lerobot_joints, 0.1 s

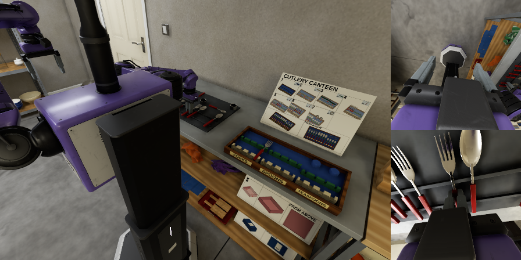R joints 89 -11 -75 131 129 -95 -3, 218 -516 885, 0 0 -100, -100 -2 0, 11. L joints 146 2 41 71 8 -101 69, 523 39 1182, 0 0 -100, 0 -100 0, 94. Torso joints 757. Base. Camera -465 210 1486, 52 -60 -60, -74 -67 3
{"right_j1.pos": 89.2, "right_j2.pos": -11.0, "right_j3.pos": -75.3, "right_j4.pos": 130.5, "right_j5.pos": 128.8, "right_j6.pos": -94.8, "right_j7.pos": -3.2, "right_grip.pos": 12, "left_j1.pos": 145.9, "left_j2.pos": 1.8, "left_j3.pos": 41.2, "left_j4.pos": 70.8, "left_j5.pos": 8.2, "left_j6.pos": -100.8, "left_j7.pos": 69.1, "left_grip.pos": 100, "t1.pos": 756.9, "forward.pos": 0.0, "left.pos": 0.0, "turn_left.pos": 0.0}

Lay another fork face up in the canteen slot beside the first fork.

{"right_j1.pos": 89.4, "right_j2.pos": -11.1, "right_j3.pos": -75.5, "right_j4.pos": 130.6, "right_j5.pos": 128.5, "right_j6.pos": -94.9, "right_j7.pos": -3.1, "right_grip.pos": 0, "left_j1.pos": 145.9, "left_j2.pos": 1.8, "left_j3.pos": 41.2, "left_j4.pos": 70.8, "left_j5.pos": 8.2, "left_j6.pos": -100.8, "left_j7.pos": 69.1, "left_grip.pos": 100, "t1.pos": 756.9, "forward.pos": -0.2, "left.pos": 0.0, "turn_left.pos": 0.0}
